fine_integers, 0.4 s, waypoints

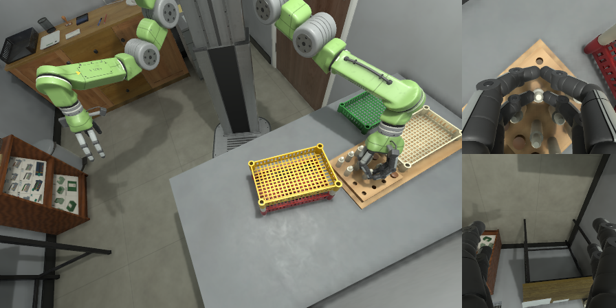R 468 -454 233, 25 -16 -96, 85 51 13, 126, tips 18 -74 147, 18 74 147, -18 74 147, -18 -74 147. L 586 523 94, 48 -13 -87, -26 -97 0, 0, tips 18 8 145, 18 -6 144, -18 -12 146, -18 12 146. Base. Camera 882 189 807, -49 -17 -86, -2 98 -18
46844,-45356,23250,14169,24650,-229,12610,1842,-7385,14667,1842,7368,14672,-1842,7369,14672,-1842,-7367,14673,58558,52295,9376,29462,-3883,7848,0,1813,777,14479,1842,-620,14385,-1842,-1250,14568,-1842,1217,14588,0,0,0

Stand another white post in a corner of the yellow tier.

46843,-45367,23250,14170,24656,-234,12610,1842,-7381,14668,1842,7362,14675,-1842,7362,14675,-1842,-7362,14674,58542,51764,14375,29428,-3996,7821,787,1813,1177,14679,1842,-1220,14685,-1842,-1150,14668,-1842,1217,14688,5,-2,-1
